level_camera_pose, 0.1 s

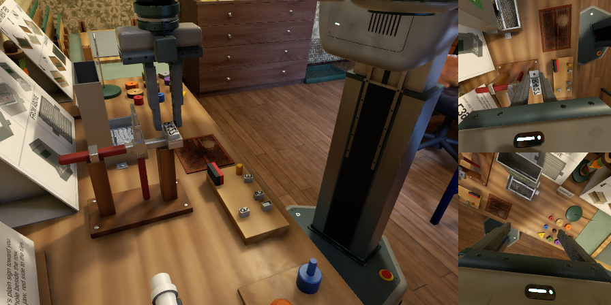R -225 105 866, 0 100 0, -66 0 75, 128. L -107 280 531, 1 100 0, 92 0 39, 26. Base. Camera 452, 2 55 84, 100 -3 0
R444526467500600500434500575128 L473570383501600500592500539026 B500500500

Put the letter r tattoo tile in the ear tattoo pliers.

R444526466500600500434500575128 L473568383500600499592500539032
